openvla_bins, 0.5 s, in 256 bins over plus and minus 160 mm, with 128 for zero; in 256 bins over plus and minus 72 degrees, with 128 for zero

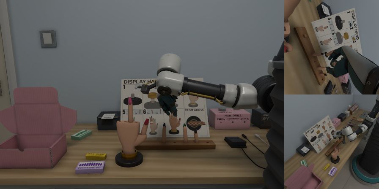R 118 70 839, 42 85 32, -39 -15 91, 24, tips 15 27 124, 24 66 126, 6 66 125, -9 40 66, -22 39 59. Base. Camera 387, -2 -98 -18

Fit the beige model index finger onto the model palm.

172 172 158 129 129 129 65 128 128 128 128 128 128 128 128 128 128 128 128 128 128 128 128 128 128
